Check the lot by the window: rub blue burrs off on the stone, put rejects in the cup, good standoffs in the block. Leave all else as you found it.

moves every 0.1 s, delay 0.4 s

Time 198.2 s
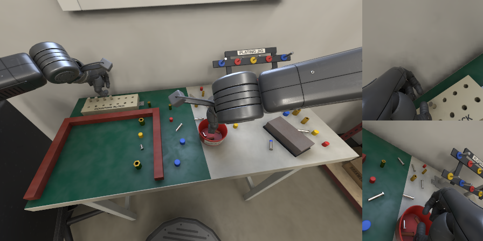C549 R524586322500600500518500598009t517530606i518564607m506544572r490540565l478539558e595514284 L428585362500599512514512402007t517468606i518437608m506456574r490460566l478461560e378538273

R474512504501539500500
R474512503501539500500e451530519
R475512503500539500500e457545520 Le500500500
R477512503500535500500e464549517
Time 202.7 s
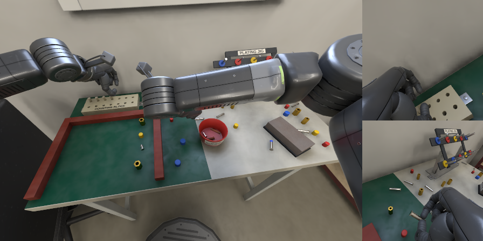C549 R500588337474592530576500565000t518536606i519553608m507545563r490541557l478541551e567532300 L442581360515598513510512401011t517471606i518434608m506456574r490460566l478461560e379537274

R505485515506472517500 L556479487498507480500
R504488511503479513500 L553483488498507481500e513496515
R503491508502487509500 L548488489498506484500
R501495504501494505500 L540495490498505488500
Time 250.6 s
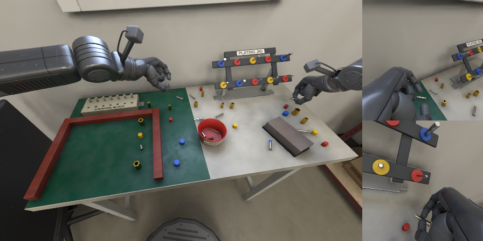C549 R611594358488599504533500595000t518537606i519554607m506544563r490541557l478542551e630535257 L491569351564577501495506400011t517472606i518434608m506456574r490460566l479461560e389532287

R459489473501458498500
R459494473501458499500
R458502472501458499500
R458508471501458499500
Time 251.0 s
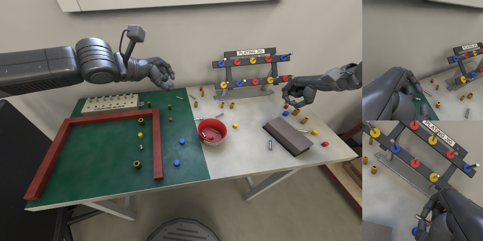C549 R594587345492600498470500596000t518537606i519554607m506545563r490543556l478542551e633536250 L495568349568573501495506400011t517472606i518434608m506456574r490460566l479461560e390533288

R458512472501458499500e494506517
R458513472502458500500e491503521
R460514472502460500500
R462514472502461500500
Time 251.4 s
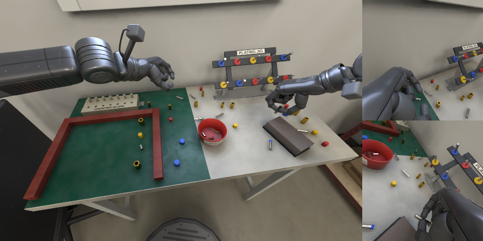C549 R578586333497600496423500563000t518537606i519554607m506545563r490543556l478542551e633537252 L495567349568573501495506400011t517472606i518434608m506456574r490460566l479461560e390533288

R468516477501468500500
R475517482501476501500
R486515489501486500500
R494512494500493500500
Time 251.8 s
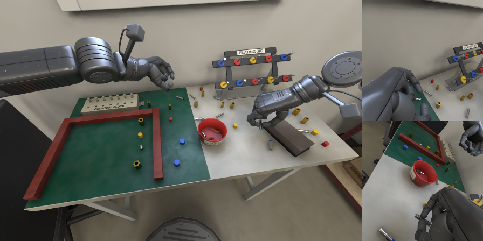C549 R562592322500600498401500511000t518537606i519554607m506545563r490543556l478542551e630539259 L495567349568573501495506400011t517472606i518434608m506456574r490460566l479461560e390533288

R498506498
hold
hold
hold
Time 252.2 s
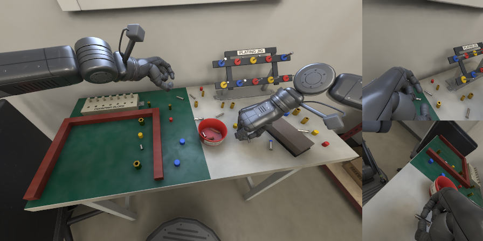C549 R553598316500600500402500480000t518537606i519554607m506545563r490543556l478542551e627543266 L495567349568573501495506400011t517472606i518434608m506456574r490460566l479461560e390533288

hold
hold
L499499499
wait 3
R500501499e499497501
R500503499t501504499i501496498
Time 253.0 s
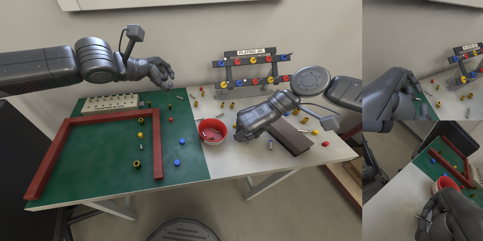C549 R553600316500600500402500480000t518537606i519554607m506545563r490543556l478542551e626544267 L495567349568573501495506400011t517472606i518434608m506456574r490460566l479461560e390533288

R500505499t500501499i500499499
R500504499t500499500i500501500
R500503499i500501500
Rt500498500i500502500
Rt500497501i499503500
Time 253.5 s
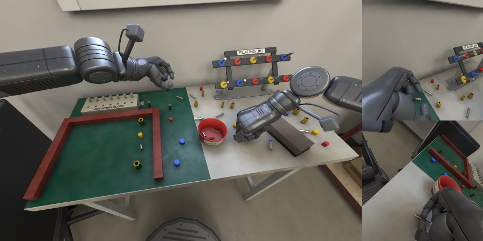C549 R553600316500600500402500480000t518537606i519554608m506545563r490543556l478542551e626543267 L494567349568573501495506400011t517472606i518434608m506456574r490460566l479461560e390533288

Rt500494502i499507500m500500502r500499501l500499501
Rt500496500m500499506r500500503l501498503
R500498499t500499500m500498507r500499504l501498505
R500496499m500499507r500498507l500500504
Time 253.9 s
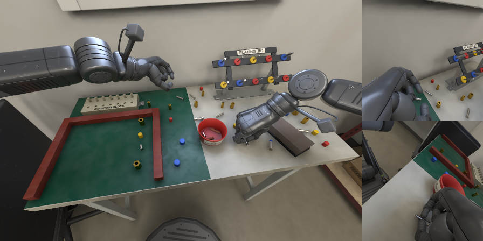C549 R553602316500600500402500480000t518536606i519555608m506545563r490543556l478542551e626543267 L494567349568573501495506400011t517472606i518434608m506456574r490460566l479461560e390533288

R500493499m500500505l500500502
R500489499501504500500m500500502r500499505l500500502
R500488499501510500500t500498500i500502500m500501502r500500502
R500489499500520500500r500500502l500500502
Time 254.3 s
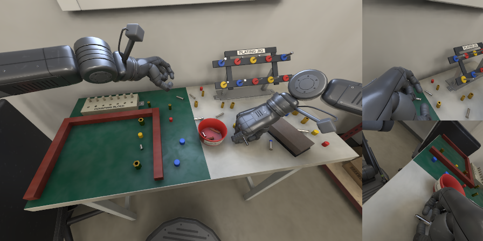C549 R553602315500600499402500480007t518531606i518562608m506543568r490542559l479540554e626543267 L494567349568573501495506400011t517472606i518434608m506456574r490460566l479461560e390533288

R500492499500528500500r500500501l500500502e509492482
R501495499500534500500t500499500e511489477
R501497499500538500500
R501498498500540500500
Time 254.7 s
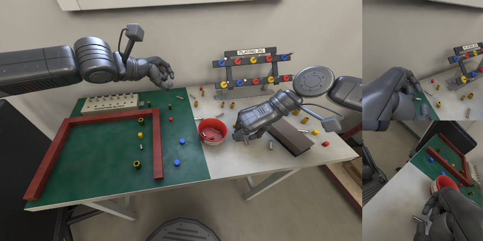C549 R553598315500600500401500486007t518531607i518563608m506543573r490540565l478540557e627542265 L494567349568573501495506400011t517472606i518434608m506456574r490460566l479461560e390533288

R501498498500539501500
R501498498500539501500
R501498498500539500500
R500498498500540500500e499500504
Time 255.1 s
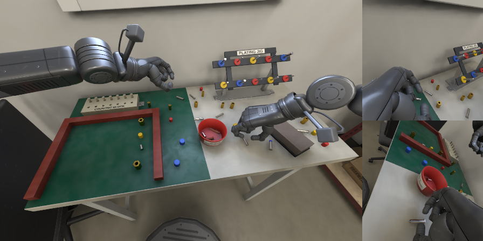C549 R554597316501600500405501531010t518530607i518565608m506544574r490540566l478540559e631539257 L494568350568573501495506400011t517472606i518434608m506456574r490460566l479461560e390533288

R500498498501541500500
R501498498501541500500
R501497499500541500500
R500498498500541500500e480487532
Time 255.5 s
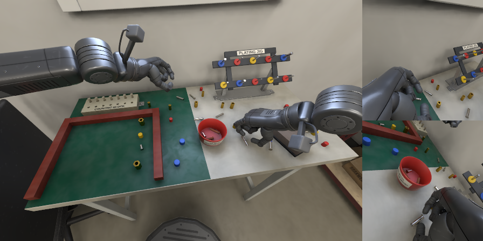C549 R554597315500600499435500576010t518530607i518565608m506544574r490540566l478540559e633536252 L494568350568573501495506400011t517472606i518434608m506456574r490460566l479461560e390533288

R500499498500541500500
R500498498500541500500
R500499497499542500500e466484537
R500499497499541499500e465481534
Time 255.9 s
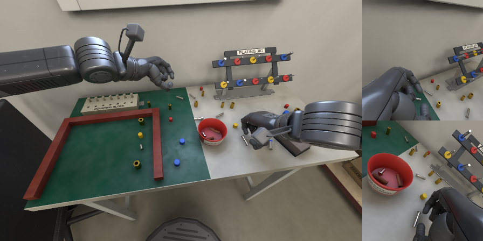C549 R555596314500600500486500599010t518530607i518565608m506544574r490540566l478540559e630535258 L494567349568573501495506400011t517472606i518434608m506456574r490460566l479461560e390533288

R500498497500541499500
R500499497500539500500e469495526
R500499497500535500500e470487519
R500499497499527500500e476481511
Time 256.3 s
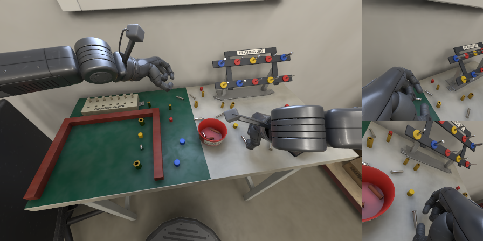C549 R555596314499600500542500591010t518530607i518565608m506544574r490540566l478540559e619530272 L494568350568573501495506400011t517472606i518434608m506456574r490460566l479461560e390533288

R500498498500518500500
R500498499500510500500e492493503
hold
hold
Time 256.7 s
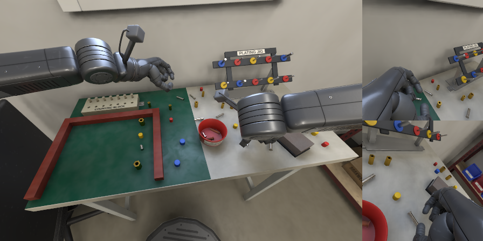C549 R555596313500600500580500560010t518530607i518565608m506544574r490540566l478540559e607525282 L495568350568573501495506400011t517472606i518434608m506456574r490460566l479461560e390533288

hold
hold
hold
R501500499
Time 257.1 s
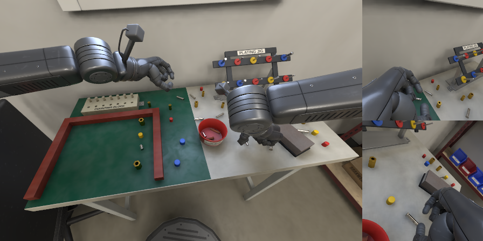C549 R555595313500600500591500540010t518530607i518565608m506544574r490540566l478540559e602521284 L494567349568573501495506400011t517472606i518434608m506456574r490460566l479461560e390533288

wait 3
R500504499
R499509499500499500500
R499513500
R499514500500499500500t500503500i500497500
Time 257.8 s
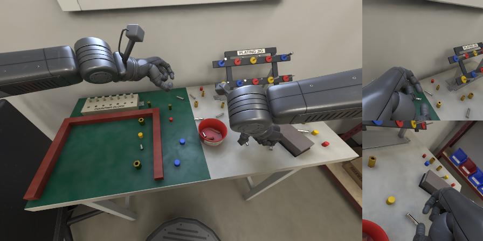C549 R555596313500600500591500541010t518530607i518565608m506544574r490540566l478540559e602521284 L494568349568573501495506400011t517472606i518434608m506456574r490460566l479461560e390533288

R500512499t500505500i500495500
R500507499i500495500
R500503499i501495500
Ri501495500
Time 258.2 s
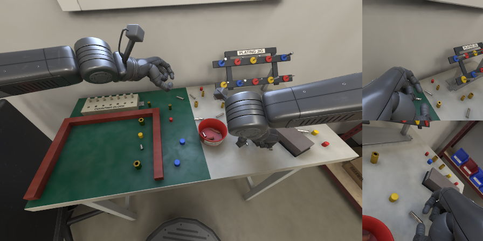C549 R555600313500600500591500541010t518530607i518565608m506544574r490540566l478540559e602523285 L494568349568573501495506400011t517472606i518434608m506456574r490460566l479461560e390533288

Rt500501500
Rt500502500i500495501
Rt500503500
Rt500499500i499500500
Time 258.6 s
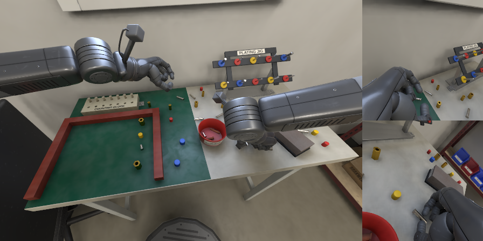C549 R555603313500600500591500542002t518535607i518559608m506544574r490540566l478540559e601525286 L494567349568573501495506400011t517472606i518434608m506456574r490460566l479461560e390533288

Rt500501498i500498498m500500499r500500499
R500501498t501504497i501496497m500500497r500500497l501500498
R500499498t501505497
R500495499t501505498i501496499m500500497r500500497l501501497
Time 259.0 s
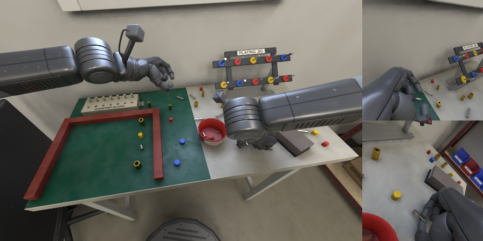C549 R555602313500600500591500542000t517536607i519555608m506544574r490540566l478540559e601525286 L494568350568573501495506400011t517472606i518434608m506456574r490460566l479461560e390533288

R500489500501499500500m500500497r500500497
R499482502502498501500i500495498m500500497r500500497l500500498 L500498499
R495477511505494503500t500505498m500500497r500500497l500500498
R490474523509488505500i501495497m500500497r500500497l500500498e506488490
